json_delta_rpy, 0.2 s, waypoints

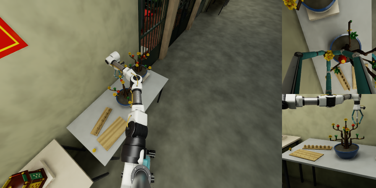R 323 -865 327, 1 -1 -100, -32 95 -1, 31, tips 0 -24 198, 18 11 197, -19 9 197. Base. Head -83 58. Camera -21 -74 1256, 6 -53 -85, -99 -12 0

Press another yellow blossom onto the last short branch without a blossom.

{"arm": {"position": {"x": -1.7, "y": 1.8, "z": 3.3}, "rotation": {"roll": 0.9, "pitch": 0.5, "yaw": 0.0}, "grip": 0.10, "thumb": {"thumb_x": 0.0, "thumb_y": 3.5, "thumb_z": -1.0}, "index": {"index_x": -4.0, "index_y": -2.5, "index_z": -1.5}, "middle": {"middle_x": 4.5, "middle_y": -2.5, "middle_z": -1.0}}, "base": {"forward": 0.1, "left": 0.1, "turn_left": 0.0}, "head": {"pan": 0.1, "tilt": 0.0}}
